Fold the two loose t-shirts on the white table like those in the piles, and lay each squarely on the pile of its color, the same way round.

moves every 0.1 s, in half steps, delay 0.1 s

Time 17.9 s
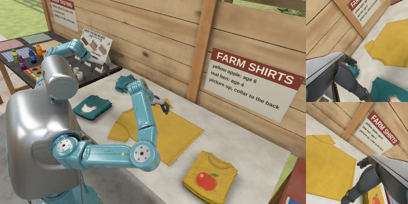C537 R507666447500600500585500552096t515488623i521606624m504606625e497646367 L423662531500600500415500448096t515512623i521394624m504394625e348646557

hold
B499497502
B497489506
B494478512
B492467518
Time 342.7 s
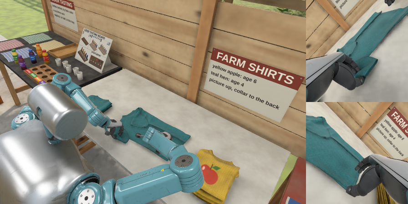C537 R519711434504600506562492578056t515512624i521582625m504582625e530639348 L455724465500600500433500426015t516464621i521435623m504431624e382654490

L502506502t500495499i500505499m500505500
L502506502t500495499i500505499m500504500
L502508502m500504500
L502508504t500495499i500505499m500503500
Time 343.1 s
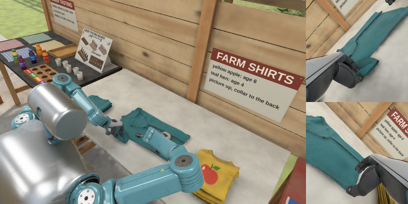C537 R519711434504600506562492578056t515512624i521582625m504582625e530639348 L455724466500600500433500426004t517458620i521441622m505437623e382654490

L502508504i500505499m500503500
L502508504t500494498i500506499
L502508504t500493498m500502500
L502508504
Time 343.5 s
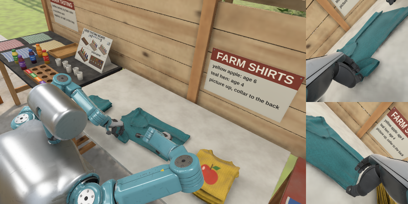C537 R519711434504600506562492578056t515512624i521582625m504582625e530639348 L456724467500600500433500426001t517458621i521443623m505442622e382654490

L504508506t500491497i499506498m500502500
L504508506
L504508506i499507498m500502500
L502508506
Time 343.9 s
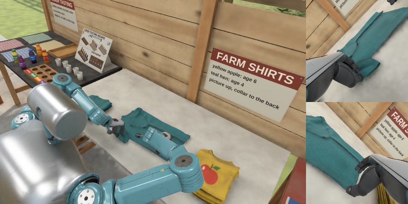C537 R519711434504600506562492578056t515512624i521582625m504582625e530639348 L457724467500600500433500426000t516458621i521443623m505443623e382654490

Lt501490497
Li500507498m500502500
hold
L500506500t501489496i500508498
hold
L500508500i500509497m500502499
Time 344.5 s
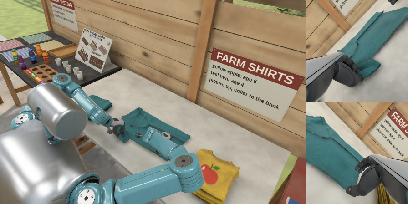C537 R519711434504600506562492578056t515512624i521582625m504582625e530639348 L457724468500600500433500426000t516459622i521444624m504445623e382654490

Lt501488496
hold
Lm500503500
Lt501487495i499509497
R498502502 L500506500i499510497m500503499
R492502505502498498500 L500502500500502502500
R486502507504496498500 L500496502500504502500m500503499
R482504507504494498500 L500490502500504500500t501486495i500510496
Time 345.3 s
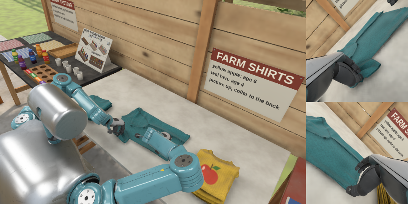C537 R519711434505600507561492579056t515512624i521582625m504582625e530640349 L457723468500600500433500426000t516459622i521444625m504446623e383654490

R479504509504494498500 L500484502500504500500i500511496
R477504512504494498500 L502480500500504500500m500503499
R473506512504496498500 L502480502500504500500t501485494
R473506512504496498500 L502480502
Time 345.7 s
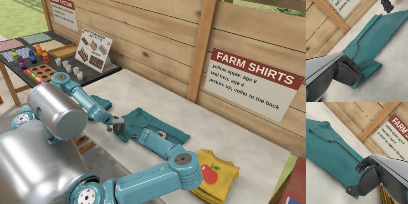C537 R514712436506599510558488581056t515512624i521582625m504582625e529641351 L457720468500600500430500428000t517458623i522444625m504446624e381652490

R471506512502496498500 L502482502500504500500i498512495m500504498
R471506512502494498500 L502482504500506500500
R471508514504494498500e494502524 L504482506500506498500
R471508514504496498500e492500525 L507480508500504498500t501485494e490486501
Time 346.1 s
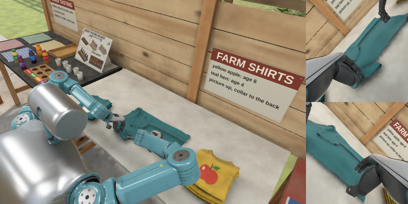C537 R508713439508599512554485583056t515512624i521582625m504582625e529642355 L458716469500600500428500431000t516458623i520444625m504447624e380650490

R471506512504496498500 L509480511500506500500
R471504512504496498500 L509478511502506500500
R473506512504494498500 L509482511502506498500
R475506512504494498500 L509482513502506498500
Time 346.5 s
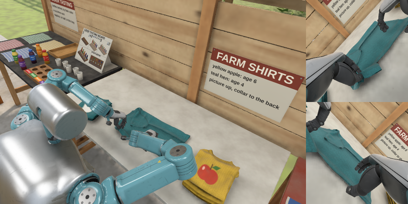C537 R501714442509598516551482584056t515512624i521582625m504582625e527642361 L460711471501600501425501434000t516458623i520444625m504447624e378648490

R479504509 L509482511
R480504507504496498500 L509484509500504498500
R484504507504494498500 L509488507500506498500
R488504505504494498500 L505490508502506498500
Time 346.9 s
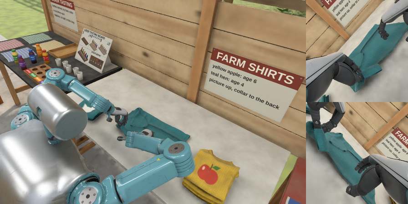C537 R497715444510598518548479585056t515512624i521582625m504582625e526644364 L462708474502600502423503437000t516458623i520444625m504447624e377647489

R492502505 L502494504502504500500
L500498502500502500500
hold
L500500500
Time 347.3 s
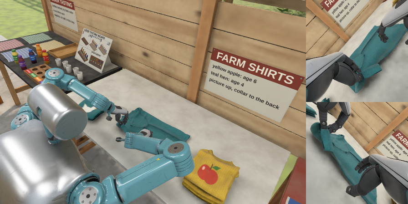C537 R496716445511597520546477586056t515512624i521582625m504582625e526645365 L462707474502600502421503439000t516458623i520444625m504447624e376646489

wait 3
R502500500
hold
R502500500
hold
hold
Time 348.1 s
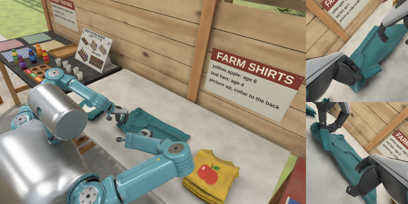C537 R496716445511597520546478586056t515512624i521582625m504582625e526645365 L462707474502600502421503439000t516458623i520444625m504447624e376646489

R494502506500496500500 L502498502500502500500
R491506511500494500500e495498510 L504496506
R485510515500492500500e493502517 L507494510500502500500
R483510519500492500500e493506518 L509492509
R481512521500492500500e491506521 L511490509500502500500
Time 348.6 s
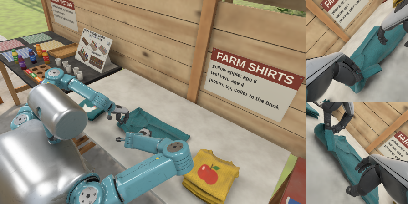C537 R495717446510597520544478587056t515512624i521582625m504582625e525645367 L463706475502600502421503439000t516458623i520444625m504447624e376646489

R479512521500492500500 L511490509
R479512519500492500500 L509492509500502498500
R483512517500492500500 L509494509
R489508515500492500500 L507494508500502500500
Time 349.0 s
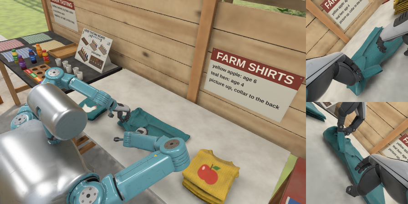C537 R490719451509597520538478590056t515512624i521582625m504582625e523647371 L465704477503600502420503441000t516458623i520444625m504447624e376645489

R493506513500494500500 L504494504
R501504514500496500500 L502498502500502500500
R507502516
R515500519
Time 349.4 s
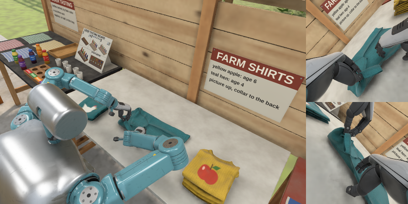C537 R488721454508598521534478592056t515512624i521582625m504582625e522648373 L466703478503600502419503442000t516458623i520444625m504447624e376645489

R518500523
R522502527e496498506
R522502527e495498508
R520500523e496500506
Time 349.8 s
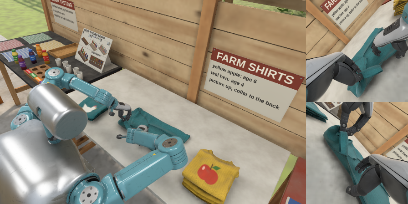C537 R491721458508598521533478592056t515512624i521582625m504582625e522648375 L466703478503600502419503442000t516458623i520444625m504447624e376645489

R515500515e498498502
R514500505502502500500
R518498495502506500500
R525500482500508500500
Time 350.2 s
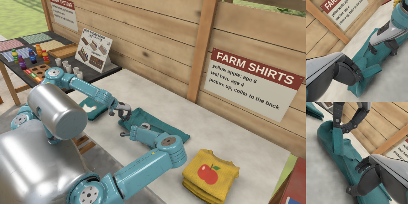C537 R496721463508597521534477591056t515512624i521582625m504582625e521648375 L466703478503600502419503442000t516458623i520444625m504447624e376645489

R532500474500508500500
R538500469500508500500
R542500467500506500500
R540500467500506500500e516494465
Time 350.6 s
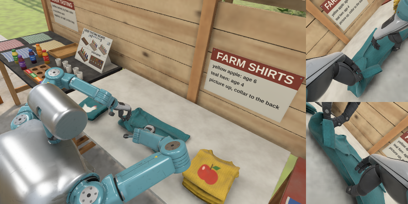C537 R501721459509597521538477589056t515512624i521582625m504582625e524649370 L466704478503600502419503442000t516458623i520444625m504447624e376645489

R538500469500506500500
R534500472500506500500
R532500476500506500500
R534500476498506500500
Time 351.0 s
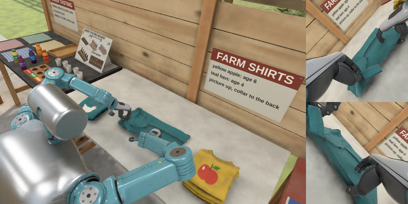C537 R510721451510597521543477587056t515512624i521582625m504582625e528648362 L466703478503600502419503442000t516458623i520444625m504447624e376645489

R534500476498506500500
R534500476e508492469
R532500476500504500500
R531498478500504500500
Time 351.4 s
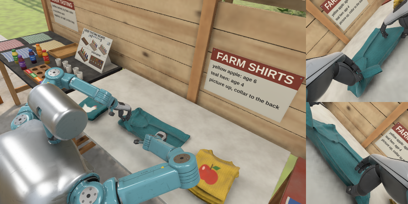C537 R518721446511598520546478586056t515512624i521582625m504582625e530648356 L466703478503600502419503442000t516458623i520444625m504447624e376645489

R529500480500506500500
R527500482500506500500
R523500484
R517500487500504500500
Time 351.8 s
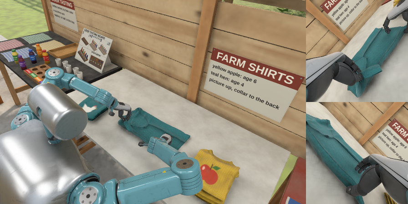C537 R523721442511597519549478584056t515512624i521582625m504582625e531648350 L466704478503600502419503442000t516458623i520444625m504447624e376645489

R513500491500506500500
R508500495
hold
hold
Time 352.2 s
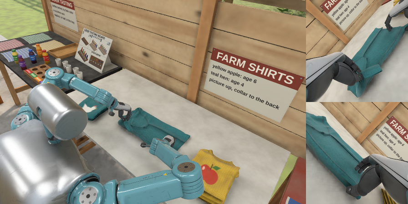C537 R527721440512597519552478583056t515512624i521582625m504582625e532648348 L466703478503600502419503442000t516458623i520444625m504447624e376645489

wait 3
R500500498498502500500t500503500i500498500m500499500
Rt500509500i500495500m500497500
R498502496496504502500t500505500m500495500
R498504496496504504500t500505500m500498500
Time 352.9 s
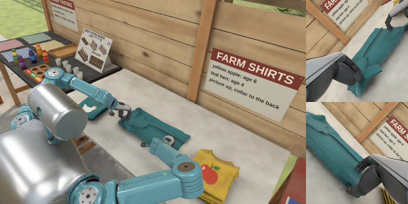C537 R527721439512598518553478582051t515515624i521580625m504581625e532648348 L466703478503600502419503442000t516458623i520444625m504447624e376645489

R500504496496504502500t500501500i500498500m500498500
R500504494496504502500t500503500i500495500m500495500
R500504494496504502500t500503500
R500502494496504502500t500504500i500495500m500495500
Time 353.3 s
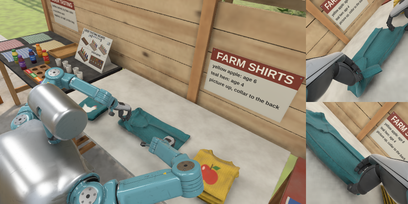C537 R526722438510598515556482581043t515519624i521576625m504577625e532648349 L466703478503600502419503442000t516458623i520444625m504447624e376645489

R498502494496504502500t500504500i500496500m500495500
R498502496496504502500t500504500i500496500m500495500
R498502496t500504500i500496500m500495500
R498502496t499504500i500496500m500495500
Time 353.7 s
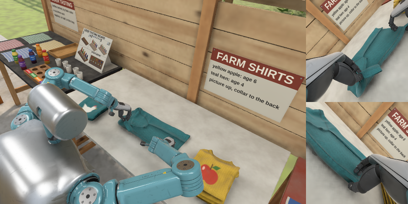C537 R526722437509599512558485580032t516523624i521570625m504570625e531647349 L466703478503600502419503442000t516458623i520444625m504447624e376645489

R498500494t499504500i500496500m500496500
R498500494t500504500i500495500m500495500
Rt500505500
R498502496t500504499m500498499
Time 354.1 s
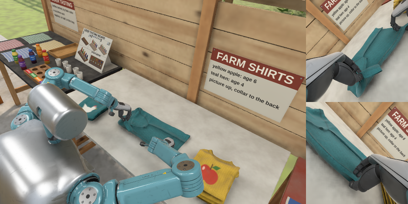C537 R526722436509599512559485580022t515528624i521565625m504564625e532647349 L466703478503600502419503442000t516458623i520444625m504447624e376645489

R498502496t501512497i500493498m500496498
R498502496t502518494i500488496m500493498
R498500496t502518494i500488496m500493498
R498500496
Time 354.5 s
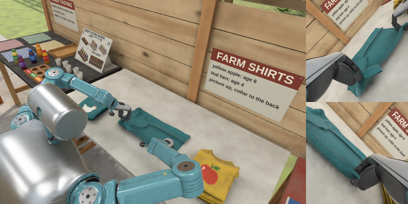C537 R525723435509599512559485580004t516539622i521556623m504559624e532647348 L466703478503600502419503442000t516458623i520444625m504447624e376645489

Rt501511496i499492498m500496499
R498502498i499492497
Rt501512496i499491497m500495499
R500500498t501513495
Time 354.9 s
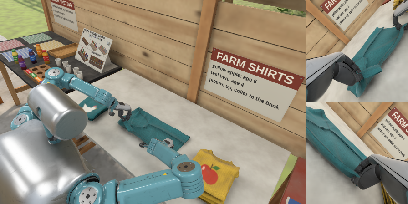C537 R525723435509599512559485580001t516541622i521556624m504557624e532647348 L466703478503600502419503442000t516458623i520444625m504447624e376645489

Ri500490497m501495498
R500500500t501514495m501495498
hold
Ri499489496m500494498
Rt501515494
hold
Rt501516494
Ri499488495m500494497
hold
R502498502496500502500 L502500504500498502500
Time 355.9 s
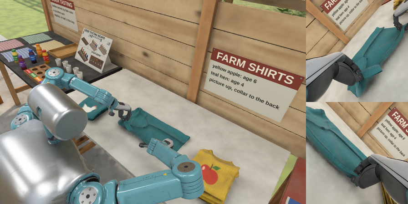C537 R525723434509599512559485580000t517540623i522555625m504555625e532648348 L466703478503600502419503442000t516458623i520444625m504447624e376645489

R502494502492500507500 L507500508498498504500
R504492504492500507500 L509500509496496504500
R504490504492502507500t501516493m501495498 L511500511496496504500
R502490504492502507500 L513500515496496504500e514494497
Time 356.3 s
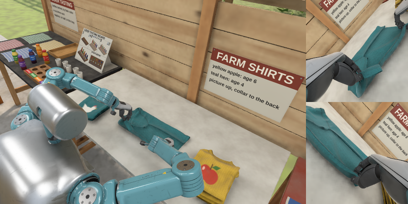C537 R525722435506600508559490580000t517541623i522555625m503554624e531646348 L467704480501600500420501440000t516458623i520444625m504447624e378645489

R504488506492500507500i498488495 L513500515496496504500e518490495
R504488506492500505500 L515500515498496504500
R504488506492500505500 L515500515498496504500
R504490506492502507500 L513502517496496504500
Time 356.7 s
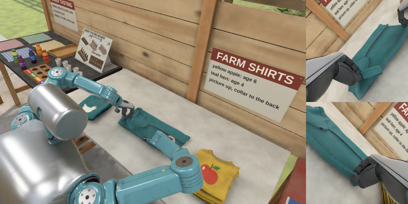C537 R526719435501600502560498580000t517541623i522555625m504554624e530643350 L470703483497600498422497438000t516458623i520444625m504447624e381644488

R506492506492502507500 L513502517496496504500
R506496506490500507500 L513504515496496504500
R507498508488500507500 L513504515494498506500
R507498508489502509500 L515506517494498506500
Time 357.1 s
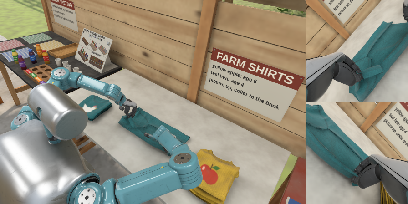C537 R527718436497600497560504580000t517541623i521555625m504554624e529641352 L472704486494600496423493436000t516458623i520444625m504447624e385644488

R507498508491502509500 L515508517494496506500
R507498508490500507500 L515510515494496506500
R507498510490500507500e491492521 L513512517494496506500
R507498510491502509500e492496525 L513514517494496506500
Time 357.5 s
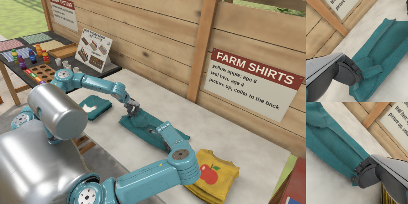C537 R528717438491599488560515578000t517541623i521555625m504554624e528641356 L475706489489599490426486435000t516458623i520444625m504447624e390646487

R509498509491502509500 L513514517495496508500
R509500509489500509500 L515514515493496509500
R507498510488500507500 L513512515494496506500
R507500510490500507500 L511514515496496504500
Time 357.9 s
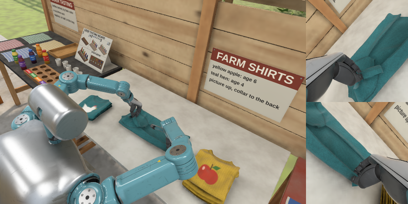C537 R529717440485597481560525576000t517541623i521555625m504554624e527641360 L478708493484598485429478433000t516458623i520444625m504447624e395648485

R507502508492502507500 L511516515496496504500
R507504508492502507500 L511516515496496504500
R507506510492500507500 L511516513496496504500
R507508508492500507500 L511518513496496502500
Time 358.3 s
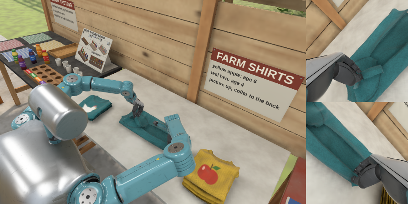C537 R530717441480595475559532574000t517541623i521555625m504554624e526643365 L480712496481596481432473432000t516458623i520444625m504447624e400651484

R507506508492502507500 L513518513496496502500
R507506508492502507500 L511516513496496504500
R507506508492500505500 L509516511496496504500
R504506506490500505500 L507512508496496504500
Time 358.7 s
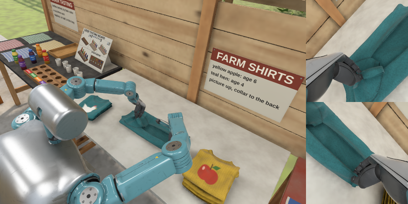C537 R531718442475592470558539572000t517541623i521555625m504553624e524646369 L483715498479595478434470431000t516458623i520444625m504447624e404654482

R502504504492500507500 L504508506
R502502502496500504500 L502504504498498502500e510498493
Le506496496
hold
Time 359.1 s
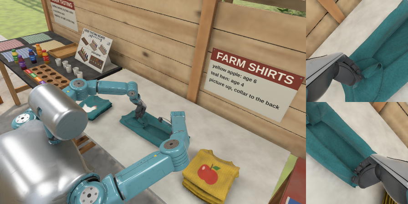C537 R532719443471589465556545569000t517541623i521555625m504553624e523649373 L484717500477594475436466431000t516458623i520444625m504447624e408655481

R500500500
hold
hold
L500500500
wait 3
R502500502 L502500502
